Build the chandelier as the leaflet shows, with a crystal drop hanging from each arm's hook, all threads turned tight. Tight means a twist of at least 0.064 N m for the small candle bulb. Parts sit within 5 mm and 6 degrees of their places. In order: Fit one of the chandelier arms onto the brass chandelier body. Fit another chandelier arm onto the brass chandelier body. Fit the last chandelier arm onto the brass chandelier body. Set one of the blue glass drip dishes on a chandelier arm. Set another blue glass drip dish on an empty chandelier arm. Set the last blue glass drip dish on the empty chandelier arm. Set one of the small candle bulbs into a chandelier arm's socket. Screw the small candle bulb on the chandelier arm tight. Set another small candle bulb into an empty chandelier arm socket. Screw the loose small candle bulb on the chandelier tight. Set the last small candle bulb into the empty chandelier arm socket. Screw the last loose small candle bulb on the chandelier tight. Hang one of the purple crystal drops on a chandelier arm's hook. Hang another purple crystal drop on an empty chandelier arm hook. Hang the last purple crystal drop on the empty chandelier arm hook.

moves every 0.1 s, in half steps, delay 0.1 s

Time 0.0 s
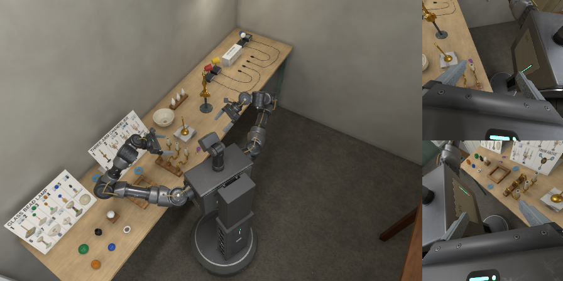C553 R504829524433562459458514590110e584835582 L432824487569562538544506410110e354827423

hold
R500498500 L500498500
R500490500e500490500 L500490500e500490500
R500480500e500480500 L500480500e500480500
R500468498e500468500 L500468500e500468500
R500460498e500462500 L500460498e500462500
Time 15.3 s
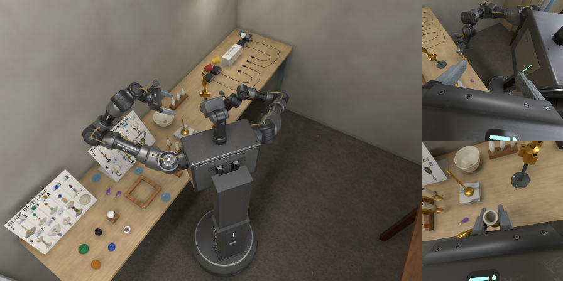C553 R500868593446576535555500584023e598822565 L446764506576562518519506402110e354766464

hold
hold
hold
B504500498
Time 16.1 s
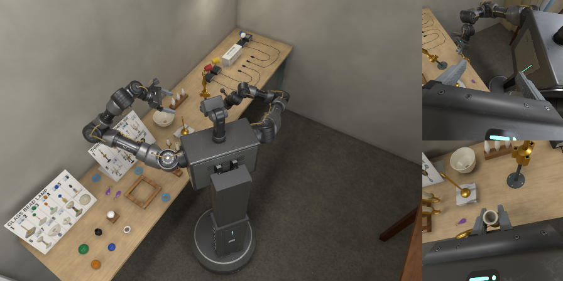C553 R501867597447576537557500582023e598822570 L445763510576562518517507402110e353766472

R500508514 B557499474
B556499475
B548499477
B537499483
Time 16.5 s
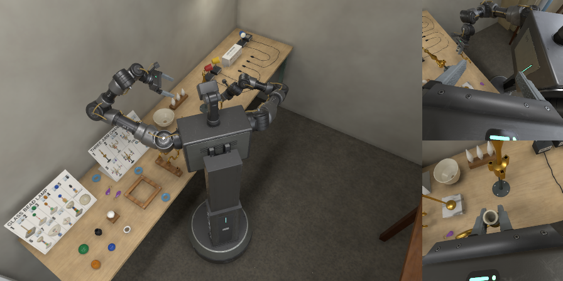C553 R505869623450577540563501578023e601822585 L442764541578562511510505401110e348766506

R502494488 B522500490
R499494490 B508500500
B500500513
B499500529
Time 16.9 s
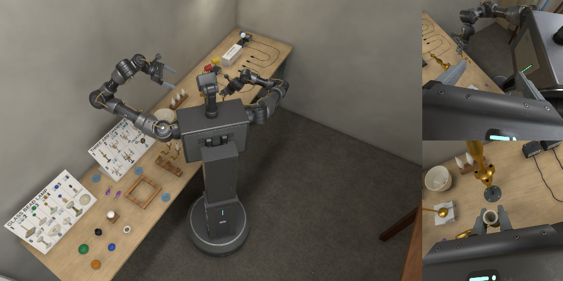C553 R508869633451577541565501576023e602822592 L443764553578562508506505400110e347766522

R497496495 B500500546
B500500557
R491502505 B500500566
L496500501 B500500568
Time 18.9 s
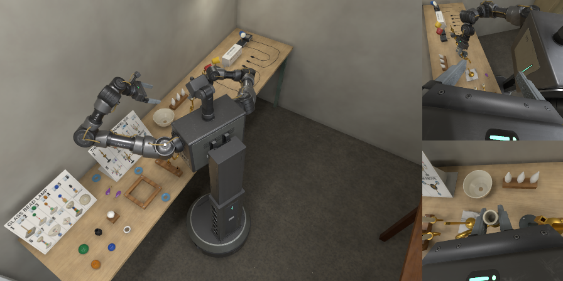C553 R450868625439577519531500595023e552822623 L420764526569562538544506410110e343766462

R502478502500502500500
R501452506498506498500
R502420512496510497500e479430519
R502402514497512495500e477394523
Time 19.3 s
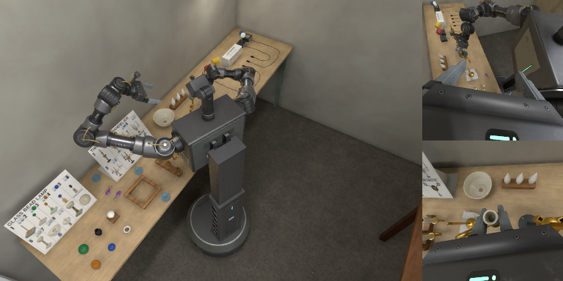C553 R450864625439577520532501595023e551819624 L420764526569562538544506410110e343766462

R505388521497514495500e483366520
R504390529497514495500e490362511 Le500500498
R505402553498514498500e500390502
R502418577500512502500e508430497
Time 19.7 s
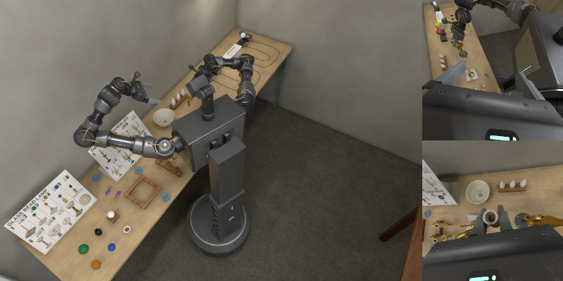C553 R451844629444579524541502591023e548796628 L420764526569562538544506410110e343766462

R501456599501508504500e512476498
R501486613503506506500
R498510621505502509500
R498520619505500509500
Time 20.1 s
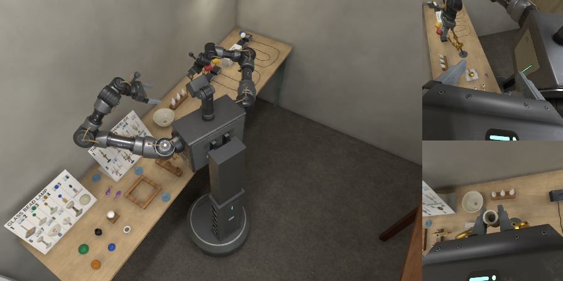C553 R451833647444578527547502588023e550787628 L420764525569562538544506410110e343766461

R496524617505500509500
R497522613505502509500
R499524611507500509500
R504528603505498507500
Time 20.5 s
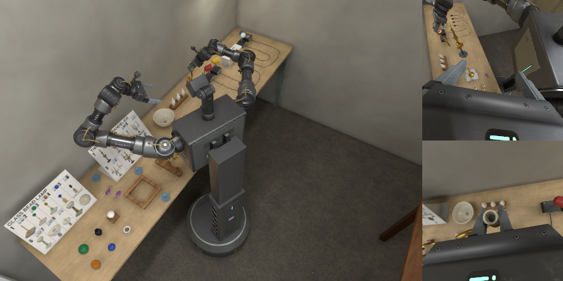C553 R450837674439573530547503588023e547793628 L420764526569562538544506410110e343766461

R522534592503496505500
R538538574504492501500
R558542546503490496500
R567542523499488494500
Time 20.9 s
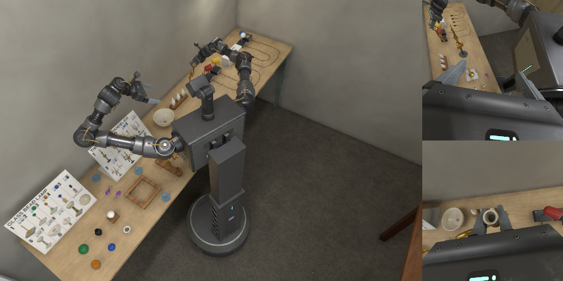C553 R455844691436571529543501590023e545796628 L420764526569562538544506410110e343766461

R568538507497486492500
R563534500499486492500
R555532499499488492500
R546534500499492494500
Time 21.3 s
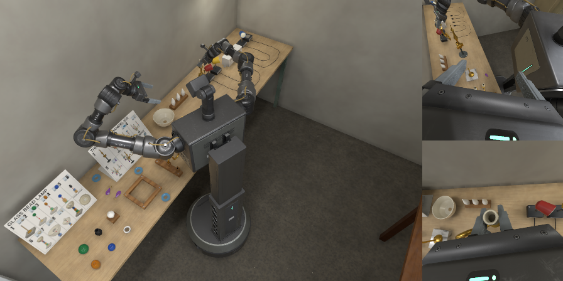C553 R469852693438575523535500594023e550797628 L421764526569562538544506410110e343766461

R530534500499494496500
R520536499
R508532499
R502528498
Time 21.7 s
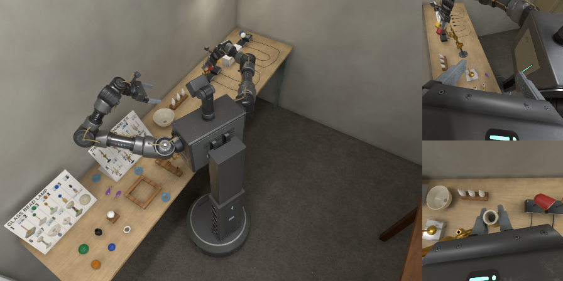C553 R474858693439577520531500595023e551798628 L420764526569562538544506410110e343766461

R498520498
R500514498
R500506500
hold
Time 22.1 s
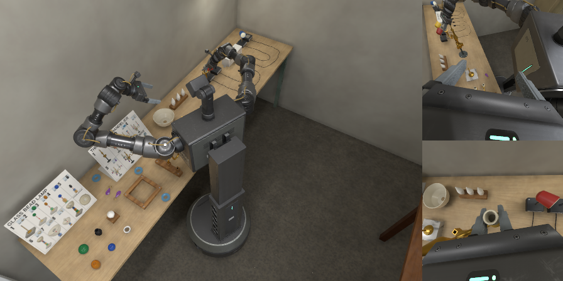C553 R474863693439577520531500595023e551801627 L420764526569562538544506410110e343766461

hold
hold
R500502500
R500506500500498500500
R500510500
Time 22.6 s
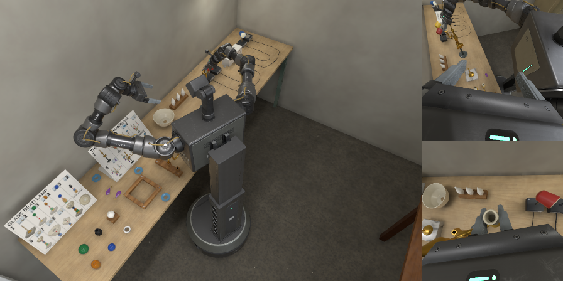C553 R474864693439577520531500595023e551802627 L420764526569562538544506410110e343766461

R500510500502498502500
R498510498
R500510498
R500510500
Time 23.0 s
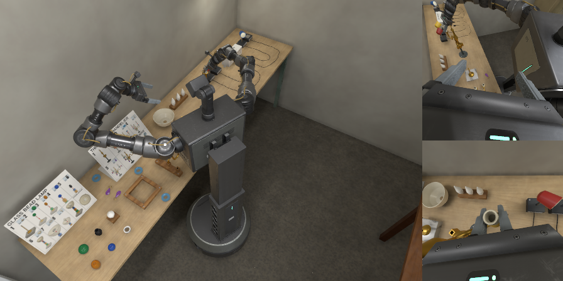C553 R474866693438576520530499595023e551803627 L420764526569562538544506410110e343766461

R500510500
R500512498
R500512500
R500512500
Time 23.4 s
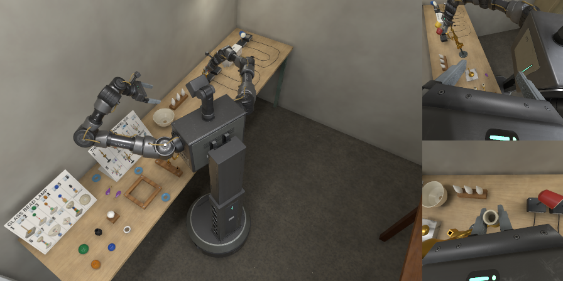C553 R474869693438576520530499595023e551804627 L420764526569562538544506410110e343766461

R500512500
R500512500
R500510500
R500510500
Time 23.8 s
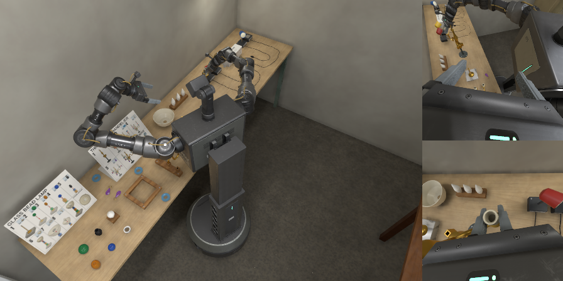C553 R474871693438576520530500595023e550805627 L420764526569562538544506410110e343766461

R500512500
R500512500
hold
hold
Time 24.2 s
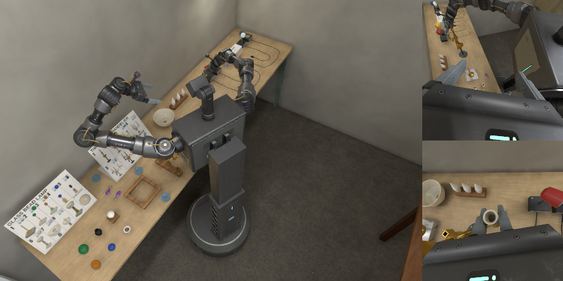C553 R474873693438576520530500595023e549807627 L420764526569562538544506410110e343766461

hold
R500502498500500498523
hold
hold
hold
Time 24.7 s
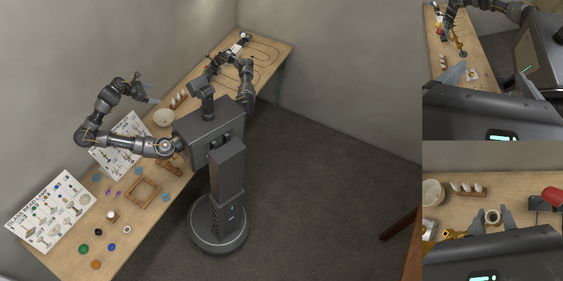C553 R474873693438576519530500595042e549807627 L420764526569562538544506410110e343766461

hold
hold
R512482498
R523462493
R530442488
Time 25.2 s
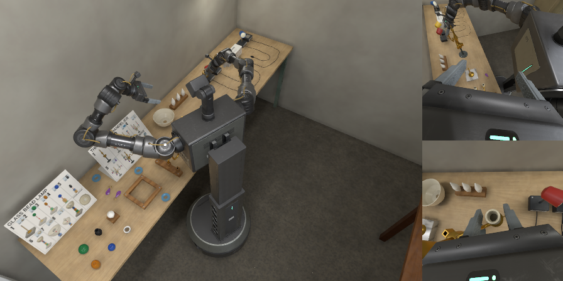C553 R475873693439576519530500595046e550806627 L420764526569562538544506410110e343766461

R525434483500498500500
R490430483502496498500
R448428481503496496500
R414430476501494494500
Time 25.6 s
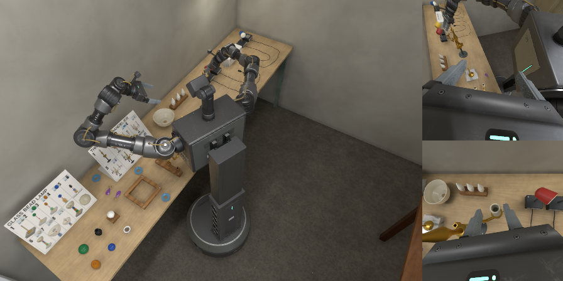C553 R479860690438576520529499596046e558800626 L421764526569562538544506410110e343766461

R405432475501494494500
R404438465501490494500
R410446449501486494500
R419462430501482496500
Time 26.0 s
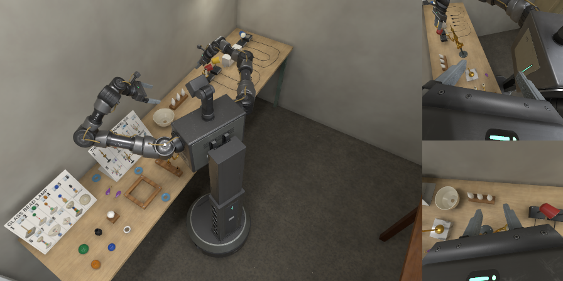C553 R460847685440578517524497597046e545792628 L420764526569562538544506410110e343766461

R427478413500478498500
R437498399500472498500
R446512392500470500500
R453522389500468500500
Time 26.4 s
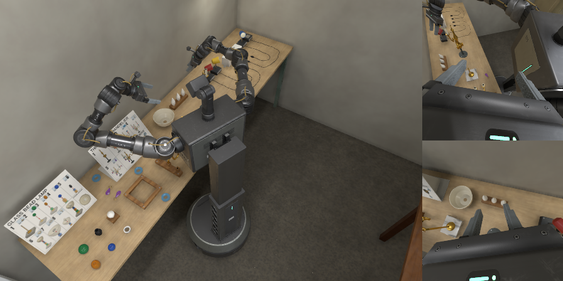C553 R444842666440580507507496600046e537790628 L420764526569562538544506410110e343766461

R455524387498468502500
R457524383498468502500
R459522385498468502500
R459522387500468500500
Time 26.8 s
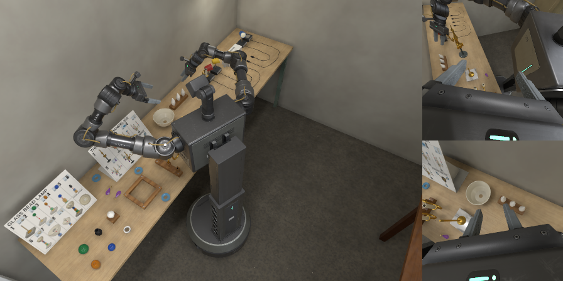C553 R436846646440580495488496599046e536793628 L420764526569562538544506410110e343766461

R457524385500468500500
R459524385498468500500
R459526385498468502500
R459524385498468502500
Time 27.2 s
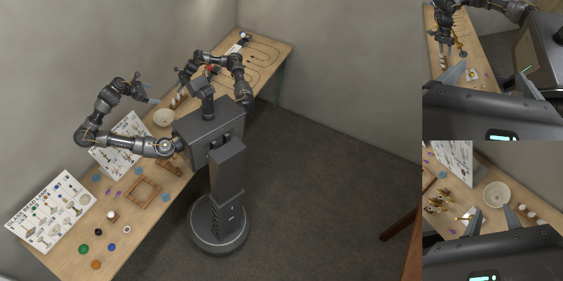C553 R426851620443579480464497593046e526797627 L420764526569562538544506410110e343766461

R461524388500468500500
R461524386500468500500
R461524388498468500500
R467530388498470500500
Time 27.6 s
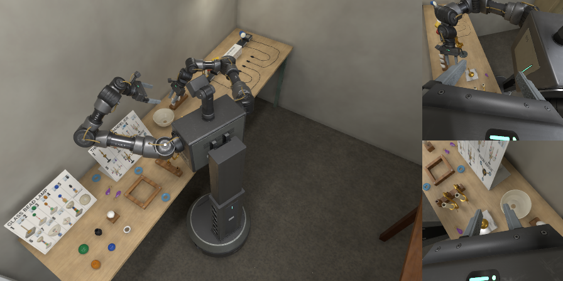C553 R419856600447579470446497584046e517800625 L420764526569562538544506410110e343766461

R475538390500470500500
R487550391500470498500
R496558397501472496500
R508570400503474496500
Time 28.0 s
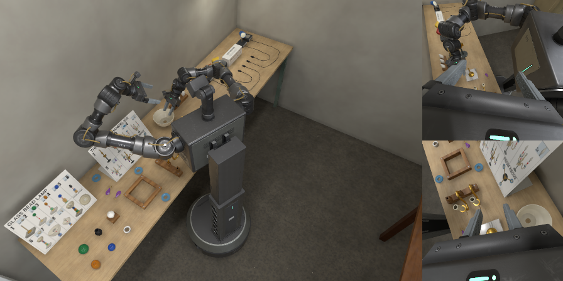C553 R413865575457580458428498569046e502807619 L420764526569562538544506410110e343766461

R513574407503476496500
R513580417503480496500
R509578433501484496500
R504568456
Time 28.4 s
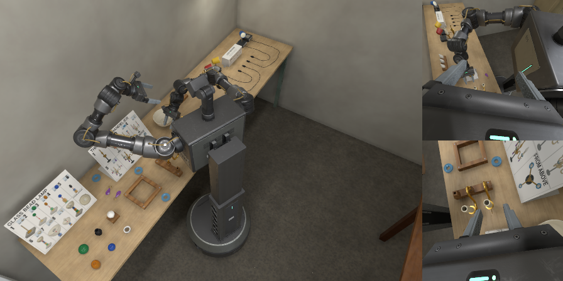C553 R415880557466581453418499557046e494816613 L420764526569562538544506410110e343766461

R499550480
R497528494
hold
hold
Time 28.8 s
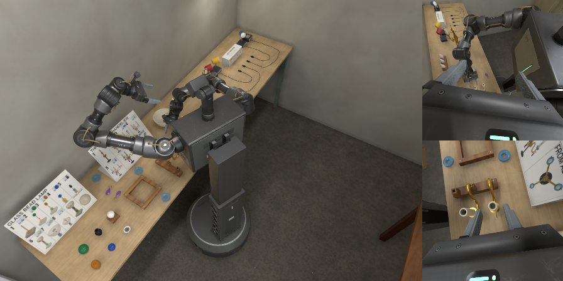C553 R415889553468582452417500555046e493820611 L420764526569562538544506410110e343766461

R502500500
hold
hold
R497514495
R493530489
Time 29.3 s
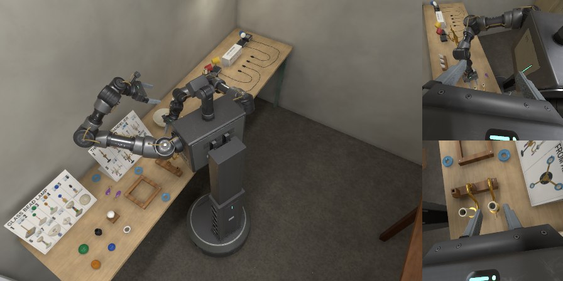C553 R415889553468582452417499555046e493821611 L420764526569562538544506410110e343766461

R490544483
R489546480
R489550480500500498500
R488550482
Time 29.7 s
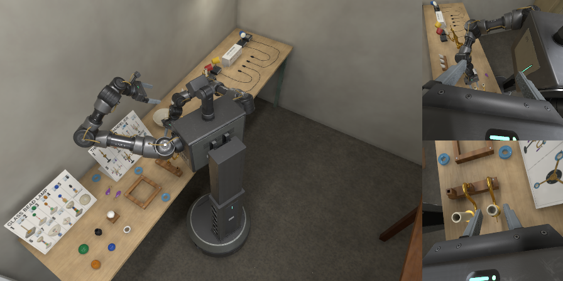C553 R413899549468582452417500555046e490827607 L420764526569562538544506410110e343766461

R490542483
R494532487
R497518492
hold
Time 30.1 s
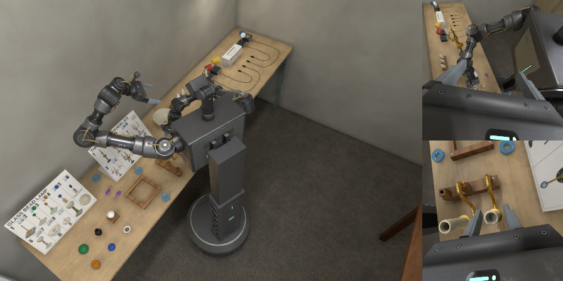C553 R411906546469582452416501555046e487831603 L420764526569562538544506410110e343766461

hold
R500500502500500500460
R500500502500500500460
R500500500500500500460
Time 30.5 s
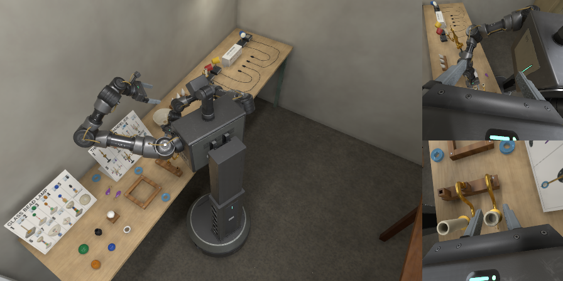C553 R411906546469582452417500555037e487831603 L420764526569562538544506410110e343766461

R500500500500500500471
hold
hold
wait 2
R502476500
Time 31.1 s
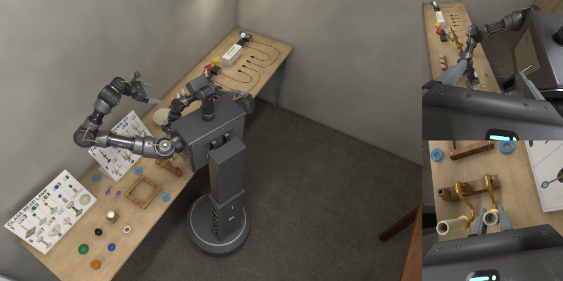C553 R411906546469582452416500555024e487831603 L420764526569562538544506410110e343766461

R504452501500502500500
R511432512500506500500
R523424523498514500500
R539414540498522500500
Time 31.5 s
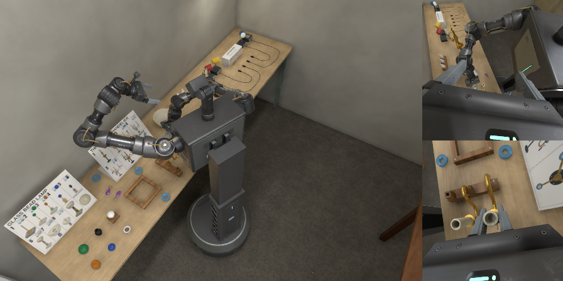C553 R412897548467582453418500558024e488827606 L420764526569562538544506410110e343766461

R550410551496528499500
R555408556496532497500
R555408558496534497500
R559410558496534497500
